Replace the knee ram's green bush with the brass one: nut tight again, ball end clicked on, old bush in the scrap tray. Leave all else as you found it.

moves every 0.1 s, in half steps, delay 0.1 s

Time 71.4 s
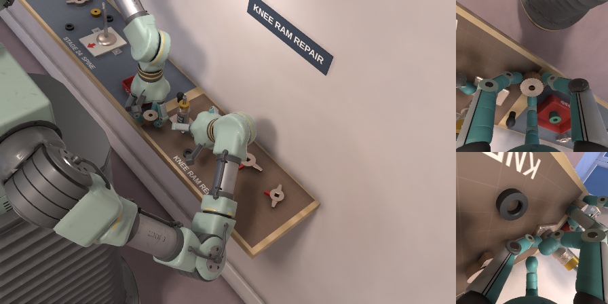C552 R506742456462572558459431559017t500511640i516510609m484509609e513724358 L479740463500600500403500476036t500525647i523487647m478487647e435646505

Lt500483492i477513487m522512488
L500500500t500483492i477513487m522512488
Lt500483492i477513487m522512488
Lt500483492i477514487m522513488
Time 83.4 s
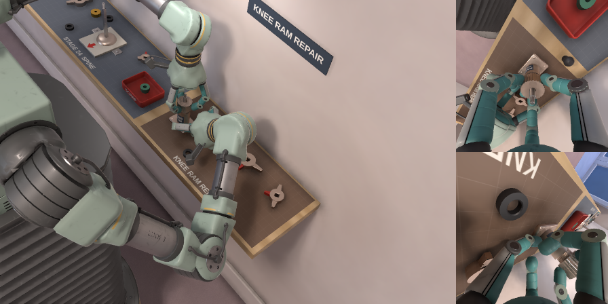C552 R506742456462572558459431559017t500511640i516510609m484509609e513724358 L500724462500600499485501599032t500524645i519488645m479488646e441657500

L501496502502642499500
L500496500502644499500
L500496500500644500500i483513490m521515488e495550498
L500496500500644500500
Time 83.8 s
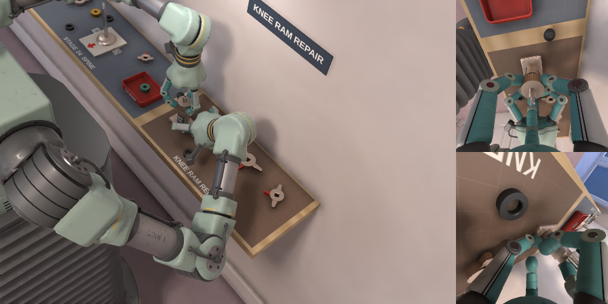C552 R506742456462572558459431559017t500511640i516510609m484509609e513724358 L500724463500600500573500568032t500524645i519488645m479488646e441665500

L500496500500642500500
L500496500499642498500
L500498500499642498500t500486494i486511492m518513490
L500498500500644500500t500491497i492506496m511508495
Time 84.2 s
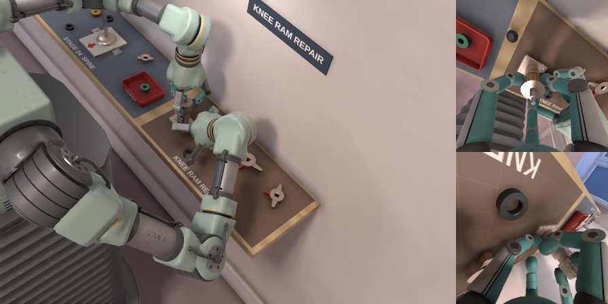C552 R506742456462572558459431559017t500511640i516510609m484509609e513724358 L500724463501600500599500489032t500525646i520489645m479488646e440673499

L500496500500644500500t500497499i497502499m504503499e502546484
L500498500500628500500t500501500i500499500m499500500
L500498500498546501500t500502500i501499500m498499500
L499498498500454500500t500503500i502499500m498499500
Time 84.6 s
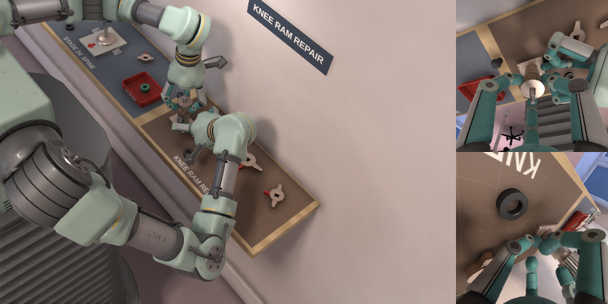C552 R506742456462572558459431559017t500511640i516510609m484509609e513724358 L500724463500600500577500437037t500527646i522486646m477487646e441679497

L500498500500386500500t500504500i503500500m497498500
L498500501500362500500t500505500i506497500m495496500e499460513
L499500503498358501500t500505500i507496500
L499500503498358501500i505497500m496497500
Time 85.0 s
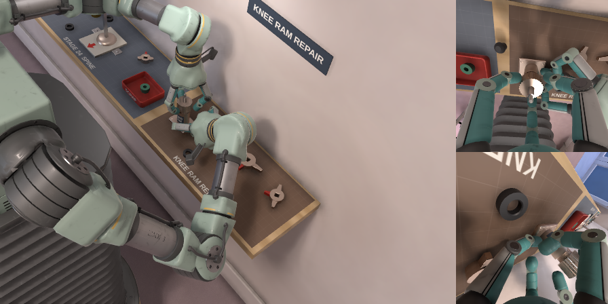C552 R506742456462572558459431559017t500511640i516510609m484509609e513724358 L500724462500600500600500501047t500532646i527484646m473484646e441672499

L499498503500358500500m498499500
L499498503500356500500
L499500503500356500500e503460503
L501500502498356501500
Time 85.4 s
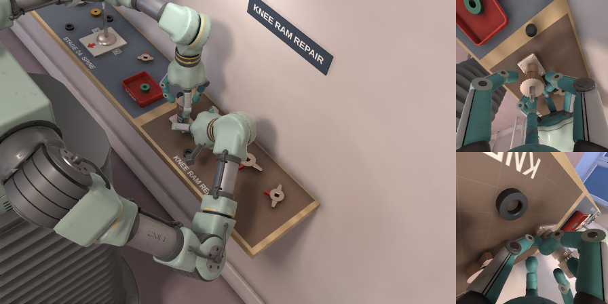C552 R506742456462572558459431559017t500511640i516510609m484509609e513724358 L500724462500600500564500577052t500533646i530483646m471483646e441664500

L501500502498358501500
L500498500498358501500
L498498501500358500500
L498498501500358500500
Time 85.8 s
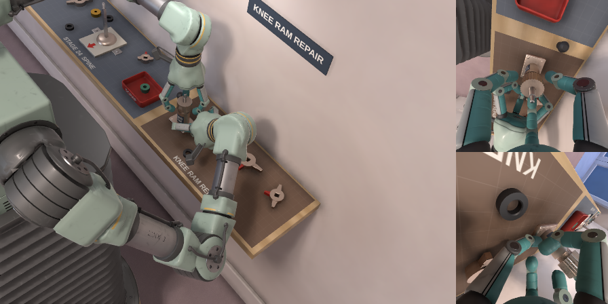C552 R506742456462572558459431559017t500511640i516510609m484509609e513724358 L500724462500600500482500598052t500533646i530483646m471483646e442656500

L499500503500358500500
L501500502498358501500
L501500502498358501500
L500498500498356501500
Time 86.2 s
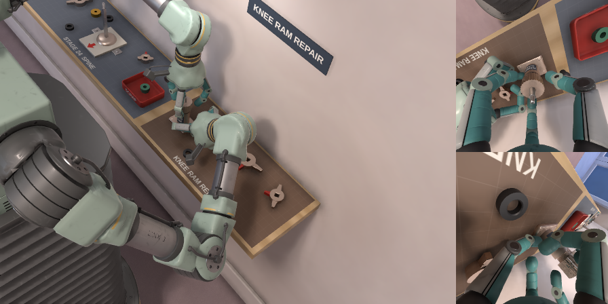C552 R506742456462572558459431559017t500511640i516510609m484509609e513724358 L500724462500600500414500551052t500533646i530483646m471483646e443648499

L500498500500356500500
L498498501500356500500
L499498503500358500500
L499500503498358501500
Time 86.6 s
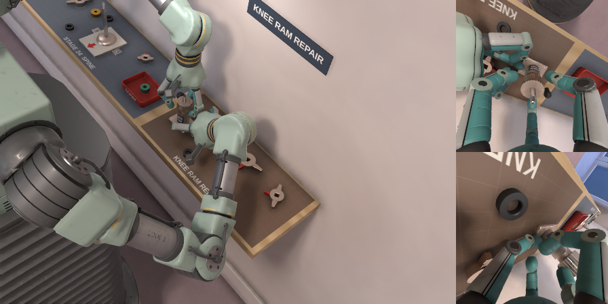C552 R506742456462572558459431559017t500511640i516510609m484509609e513724358 L500724462500600500406500467052t500533646i530483646m471483646e444639496

L501500502498358501500
L501500502500358500500t500497500i497502500m503502500
L500498500500358500500t500489500i490506500m510506500
L499498503500366500500
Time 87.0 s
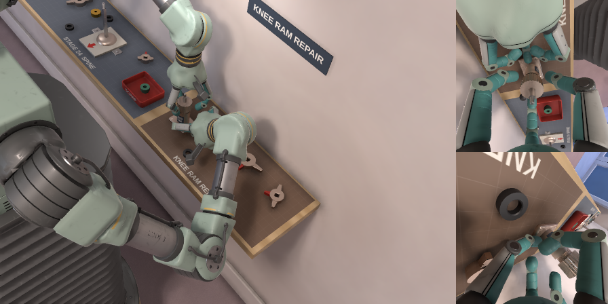C552 R506742456462572558459431559017t500511640i516510609m484509609e513724358 L500724462500600500464500407045t500530646i527485646m474485647e446631491

L499498503500406500500t500499500i498501500m503501499
L499498503500452500500t500495498i492504497m509505496
Lt500488495i484508492m517510491
Lt500487495i483509492
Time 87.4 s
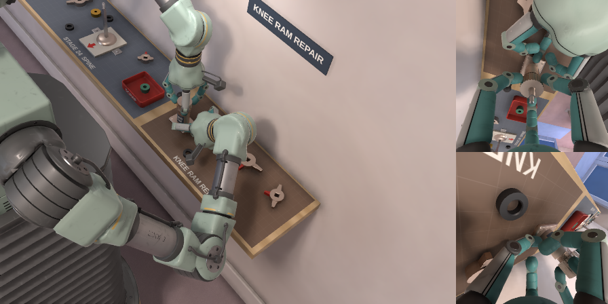C552 R506742456462572558459431559017t500511640i516510609m484509609e513724358 L500724463500600500505500400033t500524646i522488646m479487646e447627488

Lt500489495m516510492
L500498500500508500500t500490496i486508493m515509493
L500498500500548500500
L500498500500594500500t500491496
L498498501500628500500t500490496i485509493m516509492
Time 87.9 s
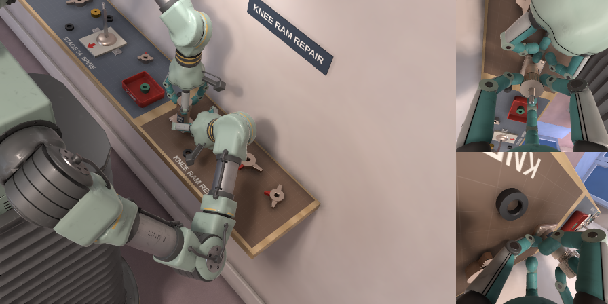C552 R506742456462572558459431559017t500511640i516510609m484509609e513724358 L500724462500600500490500400033t500524645i521488646m479488646e446629490

L498498501500640500500
L498498501500642500500t500488494i483510491m519510490
L500498500498642501500t500486493i481511489m521512488
L500498500498642501500t500485493i480512489m522512488
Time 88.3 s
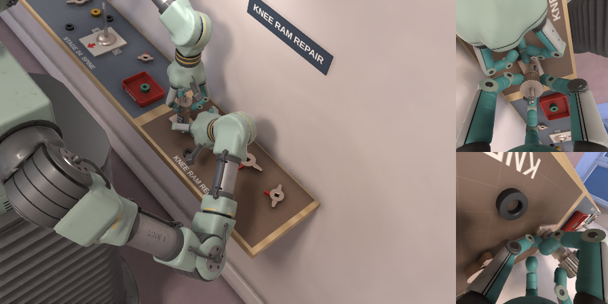C552 R506742456462572558459431559017t500511640i516510609m484509609e513724358 L500724463500600500420500440032t500523645i521488645m479488646e444638495

L500498500500644500500
L500498500499644498500
L500498500499644498500
L500498500500642500500
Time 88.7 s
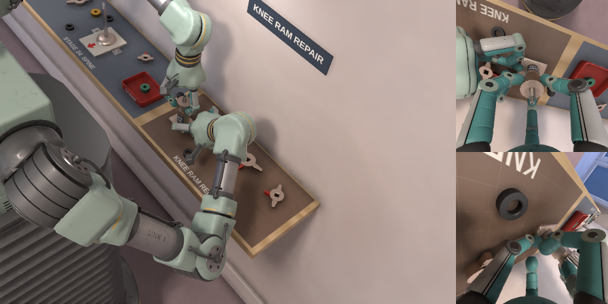C552 R506742456462572558459431559017t500511640i516510609m484509609e513724358 L500724463500600500403500523032t500524645i521488645m479488646e443647499

L500498500500642500500
L500498500500642500500
L500498500500644500500
L500498500500644500500
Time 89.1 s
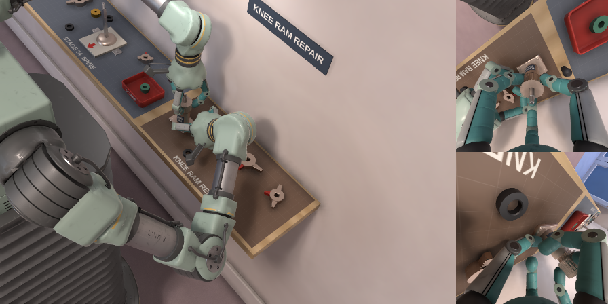C552 R506742456462572558459431559017t500511640i516510609m484509609e513724358 L500724463500600500454500589032t500524645i521488645m479488645e442655500

L500498500500642500500
L500498500500642500500
L500498500500642500500
L500498500500644500500e497550497
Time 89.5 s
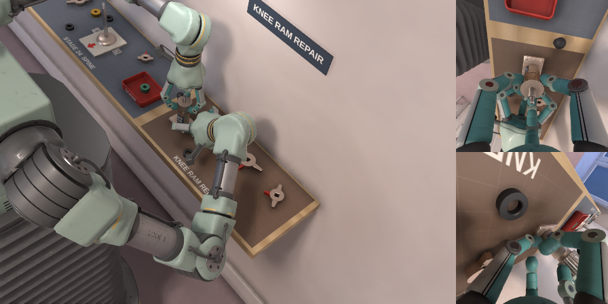C552 R506742456462572558459431559017t500511640i516510609m484509609e513724358 L500724463500600500538500593032t500524645i521488645m479488645e441663500

L500498500500644500500
L500498500500644500500m522510488
L500498500500642500500
L500498500500642500500
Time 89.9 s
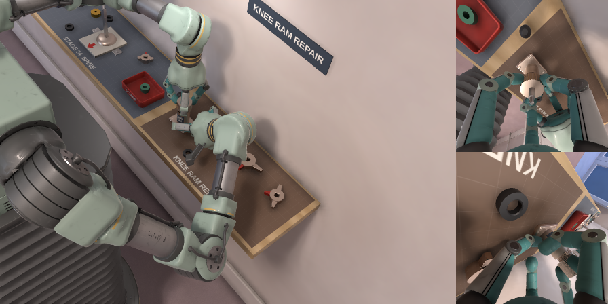C552 R506742456462572558459431559017t500511640i516510609m484509609e513724358 L500724463500600500598500520032t500524645i521488645m480488645e441671499

L500498500499642498500t500489495i485509492m517509491e499548487
L500498500500644500500t500496499i494503498m506503498
L498498501500628500500t500501500i501500500m499500500
L500498500500548500500t500502500i501499500m498499500
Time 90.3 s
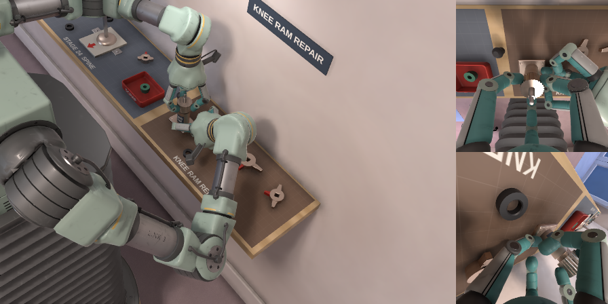C552 R506742456462572558459431559017t500511640i516510609m484509609e513724358 L500724463500600500585500448033t500524645i522488646m479487646e441678497

L500498500500454500500t500503500i502499500m498499500
L500500500500386500500t500504500i503499500m497498500e498468512
L498500501500362500500t500506500i505497500m494497500
L499500503500358500500t500506501
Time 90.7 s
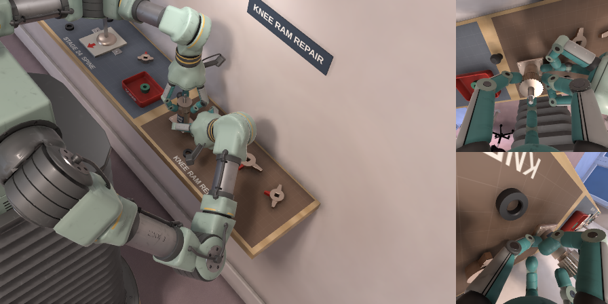C552 R506742456462572558459431559017t500511640i516510609m484509609e513724358 L500724462500600500595500469040t500528646i525486646m476486646e441674498

L499498503500356500500m496498501
L499498503498356501500i502498501e502464506
L499500503498358501500
L499500503498358501500t500501500m499500500
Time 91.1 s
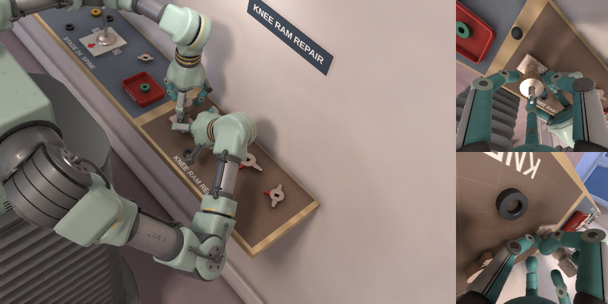C552 R506742456462572558459431559017t500511640i516510609m484509609e513724358 L500724462500600500579500562051t500533646i529483647m471483647e441667500

L501500502500358500500
L501498502500356500500
L500498500500358500500
L499498503500358500500
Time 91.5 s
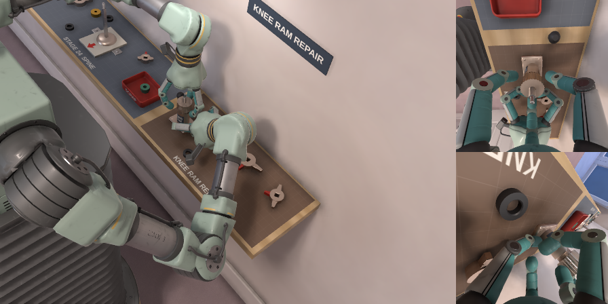C552 R506742456462572558459431559017t500511640i516510609m484509609e513724358 L500724462500600500515500599052t500534646i530483647m471483647e441659500

L498500501500358500500
L499500503498356501500
L500498500498356501500
L501498502498358501500
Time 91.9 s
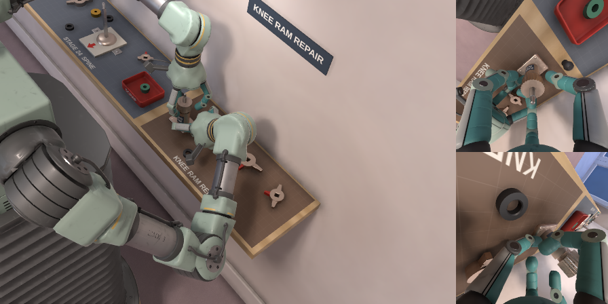C552 R506742456462572558459431559017t500511640i516510609m484509609e513724358 L500724462500600500426500568052t500534646i530483647m471483647e442651500

L500498500500358500500
L501500502500358500500
L498498501500358500500
L499498503498358501500
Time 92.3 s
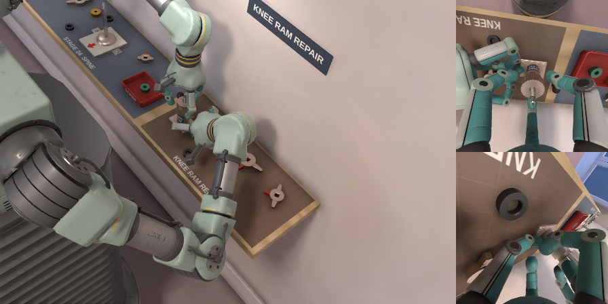C552 R506742456462572558459431559017t500511640i516510609m484509609e513724358 L500724462500600500400500499052t500534646i530483647m471483647e444642497

L498498501498358501500
L499500503500356500500
L501500502500356500500t500496500i496503500m504502500
L501500502500358500500t500488500i489506500m510506500
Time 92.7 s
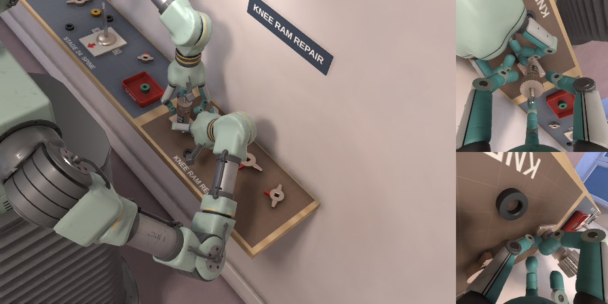C552 R506742456462572558459431559017t500511640i516510609m484509609e513724358 L500724462500600500436500423052t500534646i530483647m471483647e445634493

L501498502500366500500t500494500i495503500m505503500
L498498501500406500500t500495498i492505497m508504497
L498498501500450500500t500489496i485509493m516509493
Lt500482492i477513487m524514487
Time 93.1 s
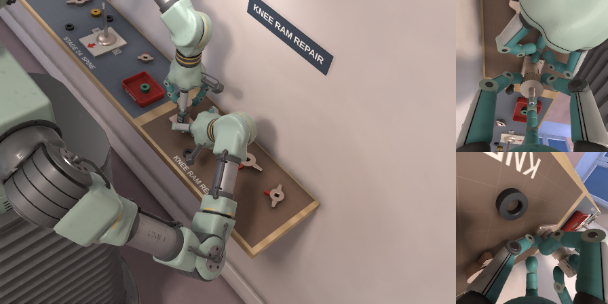C552 R506742456462572558459431559017t500511640i516510609m484509609e513724358 L500724462500600500502500400035t500525645i522488646m478487646e447627488

Lt500488496i483509492m517510492
Lt500490496i483508492m516510493
L501498502500510500500
L499498503500550500500
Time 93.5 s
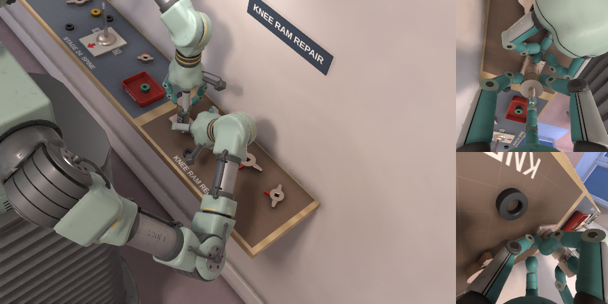C552 R506742456462572558459431559017t500511640i516510609m484509609e513724358 L500724462500600500506500400032t500523645i522489646m479487646e447627488

L499500503500594500500m516510492
L499500503500628500500
L499500503500640500500
L499500503500642500500t500489495i483509491m518509491
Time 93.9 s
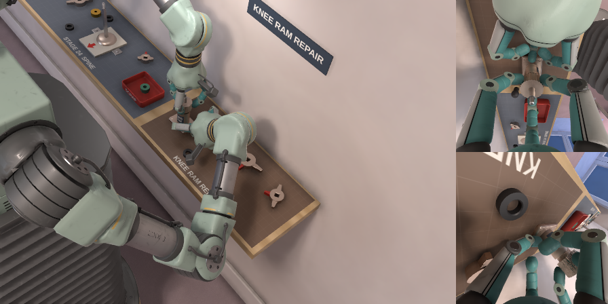C552 R506742456462572558459431559017t500511640i516510609m484509609e513724358 L500724462500600500452500412032t500523645i521488646m478488646e445634493

L499500503500642500500t500487494i481510490m521510489
L501500502500642500500t500485493i478512488m523511488
L501498502498644501500t500484493i477512488m524512487
L501498502500644500500
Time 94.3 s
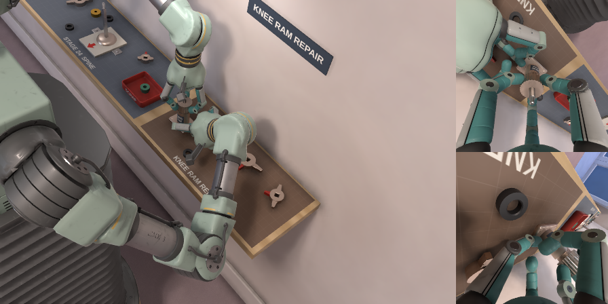C552 R506742456462572558459431559017t500511640i516510609m484509609e513724358 L500724463500600500400500490032t500523645i521489645m479488646e443643497

L501500502500644500500
L501498502499642498500
L501498502500642500500
L501500502500642500500
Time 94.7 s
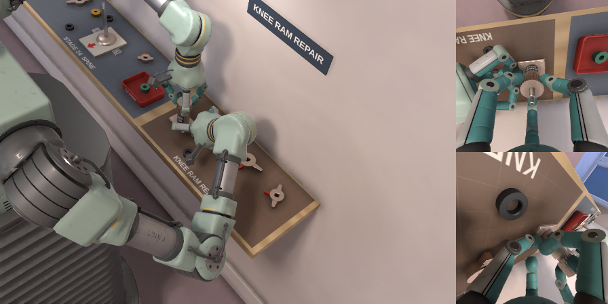C552 R506742456462572558459431559017t500511640i516510609m484509609e513724358 L500725463500600500421500561032t500523645i521489646m479488646e442651500

L500500500500644500500
L500500500500642500500
L500500500500642500500
L500498500500642500500
